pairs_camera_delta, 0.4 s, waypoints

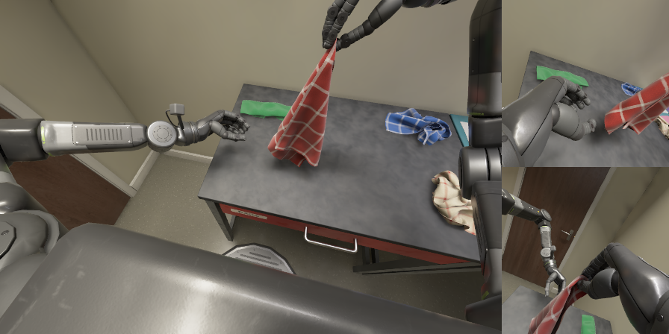R 144 -222 334, -55 48 68, -82 -47 -33, 0, tips 14 38 125, 17 50 125, 4 50 127, -13 47 122, -28 49 109. L -22 -104 559, 91 33 24, -18 85 -50, 27, tips 15 -27 124, 21 -68 125, 4 -69 125, -13 -68 121, -28 -70 109. Base. Head 14 58. Camera 1410, 0 -52 -86

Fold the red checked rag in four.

R: position x=+0 y=+0 z=-1 rotation rx=-0.1 ry=+0.2 rz=+0.5 thumb thumb_x=+4 thumb_y=+23 thumb_z=-9 index index_x=+2 index_y=-13 index_z=-5 middle middle_x=+1 middle_y=-9 middle_z=-5 ring ring_x=+0 ring_y=+1 ring_z=+0 little little_x=+0 little_y=+1 little_z=+0 | L: position x=+40 y=+25 z=-17 rotation rx=-0.3 ry=-3.7 rz=-11.9 grip=-5 thumb thumb_x=+0 thumb_y=-5 thumb_z=-1 index index_x=+0 index_y=+3 index_z=+0 middle middle_x=+0 middle_y=+2 middle_z=+0 ring ring_x=+0 ring_y=+0 ring_z=+1 little little_x=+0 little_y=+0 little_z=+0 | base forward=+0 left=+0 turn_left=+0.0
